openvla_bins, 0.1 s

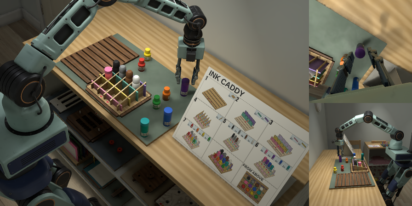R 126 -96 1519, -5 70 71, 100 6 2, 46. Base. Camera 1910, 5 -70 -71

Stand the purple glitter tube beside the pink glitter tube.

128 128 129 128 128 128 84 128 128 128
